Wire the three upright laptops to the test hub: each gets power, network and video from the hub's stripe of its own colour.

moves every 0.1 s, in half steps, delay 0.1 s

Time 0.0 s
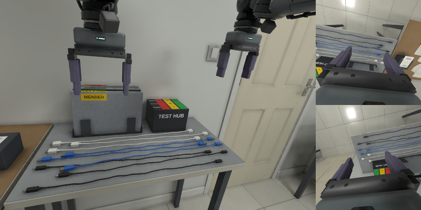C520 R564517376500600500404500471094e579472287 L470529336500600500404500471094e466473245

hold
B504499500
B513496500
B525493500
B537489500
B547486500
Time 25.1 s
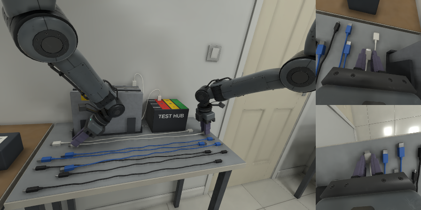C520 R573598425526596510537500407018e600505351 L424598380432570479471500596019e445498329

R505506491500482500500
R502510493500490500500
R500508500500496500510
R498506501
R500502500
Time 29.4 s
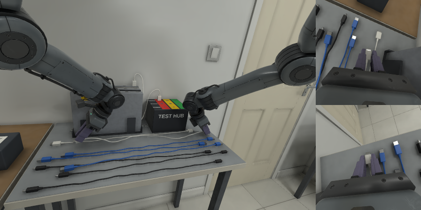C520 R573595424553580527523517404019e599502359 L430592380442580485458486590019e437501317

R491466508513520528500 L535450510527480486500
R487464513513520528500 L538444515527480486500
R486462517513520525500 L538440518525478487500
R481460521513520525500 L541438518525478487500
R478460523512520527500 L543438521525480487500
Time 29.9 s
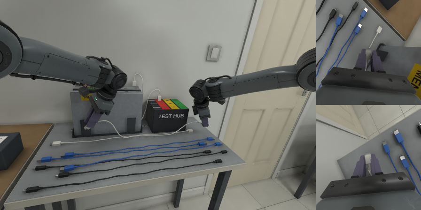C520 R570585427537588529498532405019e607503350 L440576384456589496438472573019e435504305

R476460525510520528500 L542438522525480487500
R476458528513520528500 L543436527525480487500
R475458529513520528500 L544436528525480487500
R473462530512520527500e465516477 L544438531527478486500
R468462534510522528500 L544440534527478486500
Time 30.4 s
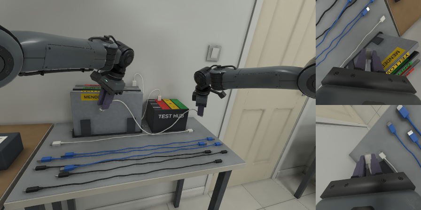C520 R562573435516592534468538413019e602507341 L453557392468594513420466549019e439507300

R466464534509522526500 L542442535525480487500
R467464535510522525500 L542446538525480487500
R465468536512522527500 L543452540527480486500
R463472533512522527500 L540458542527480486500
R461476532512522527500 L536464543524478485500
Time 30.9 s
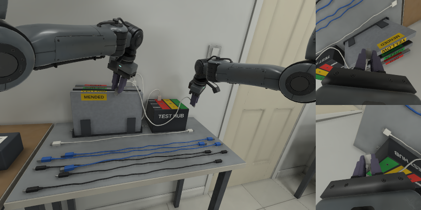C520 R554565444502591541444534425019e592510339 L464544401475592529409468526019e441507303

R463478533512522527500 L534470547524478485500
R461484532512522527500 L532482549527480486500
R460488530512524527500 L528490550527480486500
R460494528510524525500 L525500549525480487500
R463500528512522524500 L525506549527480486500
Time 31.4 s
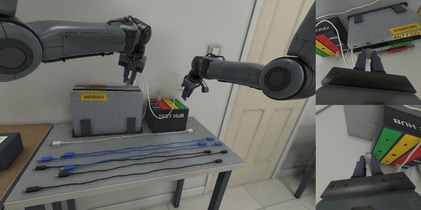C520 R542560453489585552419523445019e577510339 L473538416480585548402479497019e438503312

R466502525513522525500 L520510546527480486500
R468506518512522527500 L517512543524480485500
R472508516512520527500 L513512538524480485500
R476506515512520527500 L511510532525482487500
R485506510509516521500 L507508521518486490500
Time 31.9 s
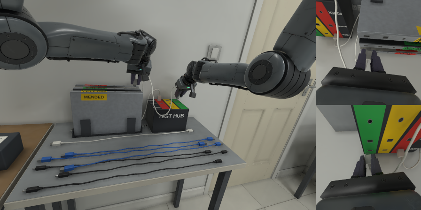C520 R534561458481575563407508463019e568509337 L478541427480576562403494477019e437501318

R491504505506512513500 L502506512511492494500
R497502503504506507500 L502504506506496498500
R498500501 L501502502502498499500
hold
L500500500500500500500
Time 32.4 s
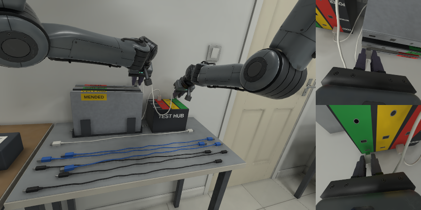C520 R533562460479571568405500470019e564509335 L478542429479571567404500470019e437500320

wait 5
R501500502
hold
hold
hold
R500504500500502503500 L502504499502500499500
R500508500 L503508500
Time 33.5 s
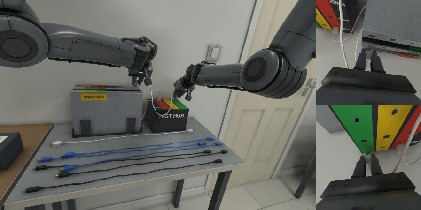C520 R533562460479571568404500471019e564509335 L478542429480571567404501470019e438500319

R500508500498502501500 L502510499
R500508500 L502510499
R500510500 L500510500
R500512500 L500510500
R502514499 L500512500
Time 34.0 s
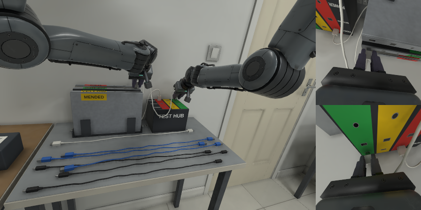C520 R533565460479571568404499471019e564508336 L478545429480571567404501470019e438501319

R500516497 L502516499
R501524494 L502522496
R502532493 L504528492499502498500
R502534490 L504530489
R503536487 L504528489
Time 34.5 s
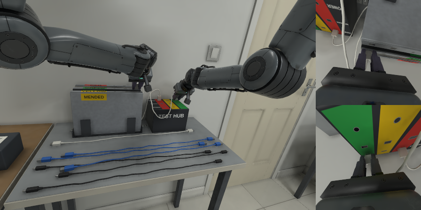C520 R533566460479569569404499472019e564508335 L478547429480569569404502470019e438501319

R503530487
R504528489
R501518492 L502518493
R501510494 L502508496
R500504497 L502500499
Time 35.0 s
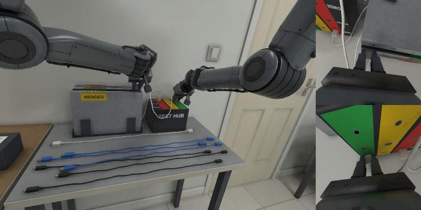C520 R533567460479569569404499472019e564509335 L478547429480569570404502471019e438501318

R500498500 L500496500
hold
hold
R502498499500500500510 L500496500500500500510
hold
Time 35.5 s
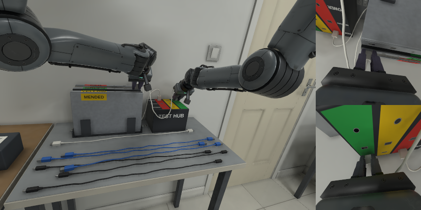C520 R533567460480571568404499472019e564509337 L478547429481571568404501471019e439502318

hold
hold
hold
hold
R500500497499498498500 L500502497498500501500
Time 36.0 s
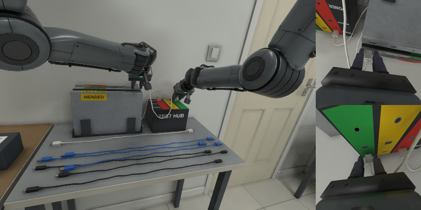C520 R533566460480571568404499472029e564508336 L479546429481571568404502471029e439501318

R503494487492492491500 L500492487488508507500
R506488476486484480500 L500484472479516512500
R512484467484478477500 L491480455475520513500
R512482459482476478500 L484482446472522513500
R516480453482476481500 L474486441473524512500
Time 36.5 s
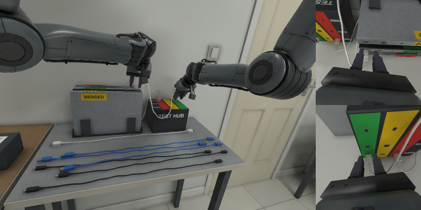C520 R535563454482580557409509459029e568509336 L477543422482579558402489484029e437502316

R517480455482476484500 L468490443476522509500
R513488471488484492500e523504499 L477494462485512504500
Re530502509 L493498488
R501500502e537502513
R500500500500498500500e537500513 L500500500498502501517
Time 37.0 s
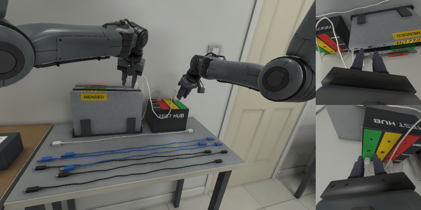C520 R538560446482587546417512445029e575511335 L472541412484586549401483498029e439506305

R509496482493488498500e524500504 L482502478491510502500
R521490462486476496500 L459504451481520502500
R529492453485470494500 L444512435478526502500
R531498453486466496500 L434520433478530502500
R534506459487466500500 L428528441481530502500
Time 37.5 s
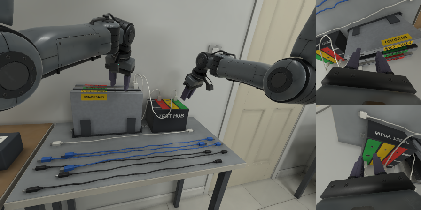C520 R543558437477592533432509428029e575511332 L461543399491592537404483520046e454511291

R535512464488466502500 L424538443481530502500
R533522468490464503500 L423546447481532502500
R532530473494464505500e465488529 L422552453483532501500
R529538481497464505500e488492539 L424560459484532503500
R525544487497464505500e504494543 L425566463485534504500
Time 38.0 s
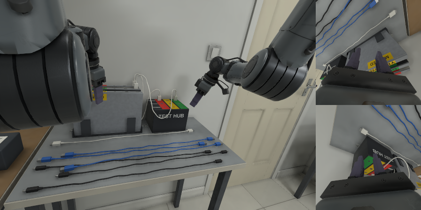C520 R553565429465592516459501409029e564508337 L440557385499597523415487551046e471512290

R518550490497464505500 L425570469485534504500
R515554496498464504500 L427572475487532506500
R511556501500464503500 L432576481488532507500
R507558505501464504500 L435576484488532507500
R502558509501464504500 L440572490486532509500
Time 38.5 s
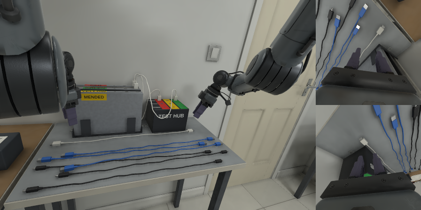C520 R556579428459591503490499401029e572508346 L423575379500599512434491575046e461512293

R500554510501464502500 L446568495486532511500
R498548510502464499500 L455562499486532511500
R496544508502466499500 L462552501486530511500
R495532507502470499500 L471536503486526511500
R498520504502476499500 L483524501488520510500
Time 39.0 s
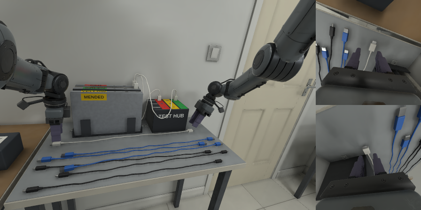C520 R555592431459591490524500403029e584502362 L410592378491600499460497591046e439507299

R498510501502486499500 L492512499494512508500
R502504499
L500500500500502500500
hold
hold
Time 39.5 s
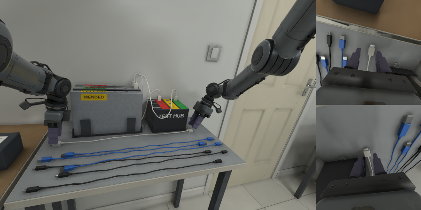C520 R555594431461591487532500405029e586499367 L408595378487599495468500595046e435505302

hold
R500508500499500498500 L502508499
R500518503 L500516500
R501522504 L498522501
R503524503502500499500 L498524501
